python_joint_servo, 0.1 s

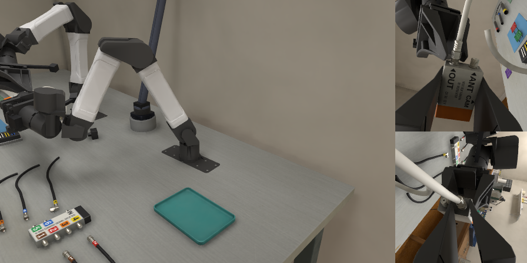R joints 13 -8 119 17 40 44, 355 -75 211, 31 86 -40, -11 45 89, 22. L joints 28 27 123 -71 36 101, 377 -56 194, 12 -99 11, -1 -12 -99, 44. Camera 690 890 495, -68 -60 -42, -66 75 0
right.servo_j([0.233, -0.140, 2.078, 0.304, 0.693, 0.769])
right.gripper.move(0.022)
left.servo_j([0.495, 0.464, 2.152, -1.239, 0.629, 1.757])
left.gripper.move(0.044)

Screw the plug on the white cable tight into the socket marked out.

right.servo_j([0.399, -0.120, 1.800, 0.723, 1.099, 0.485])
left.servo_j([0.498, 0.464, 2.152, -1.239, 0.623, 1.757])
left.gripper.move(0.034)
